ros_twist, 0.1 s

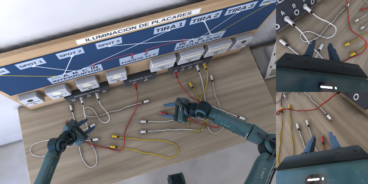R 530 -142 59, 31 64 -71, 90 -43 1, 44. L 566 240 60, 36 -60 -71, -86 -52 0, 41. Base. Camera 334 63 1269, 26 -8 -96, -27 -96 0

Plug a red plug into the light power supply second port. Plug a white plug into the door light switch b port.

right_twist: {linear: {x: -0.011, y: -0.006, z: -0.077}, angular: {x: 0.03, y: 0.08, z: 0.01}}
right_gripper: {position: 0.024}
left_twist: {linear: {x: -0.002, y: -0.010, z: -0.080}, angular: {x: 0.28, y: 0.15, z: 0.13}}
left_gripper: {position: 0.028}
cmd_vel: {linear: {x: 0.000, y: 0.000}, angular: {z: 0.00}}
